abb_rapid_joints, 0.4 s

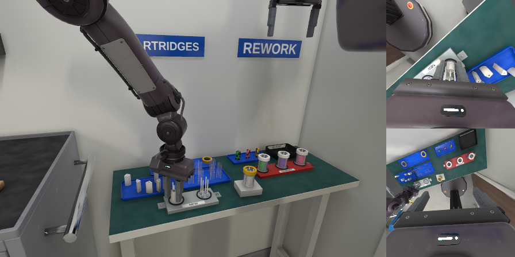R joints 153 -5 -137 100 -25 54 -160, 443 30 496, 0 0 -100, 0 -100 0, 110. L joints 35 71 -86 97 -41 -20 75, 302 379 43, 0 0 -100, 51 86 0, 28. Torso joints 923. Base. Camera -216 367 439, 94 -8 -34, -8 -100 2
T_ROB_R: MoveAbsJ [153.4,-5.0,-136.8,99.7,-25.5,54.4,-159.8], vmax, fine, tool0;
T_ROB_R: g_MoveTo 110.0;
T_ROB_L: MoveAbsJ [35.2,71.5,-86.4,96.5,-41.5,-20.4,74.6], vmax, fine, tool0;
T_ROB_L: g_MoveTo 27.7;
Set_torso [923.0];
Set_base [0.0,0.0,0.0];

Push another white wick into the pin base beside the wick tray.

T_ROB_R: MoveAbsJ [153.4,-5.0,-136.8,99.8,-25.5,54.3,-159.8], vmax, fine, tool0;
T_ROB_L: MoveAbsJ [35.5,73.2,-85.9,98.7,-42.4,-20.5,75.1], vmax, fine, tool0;
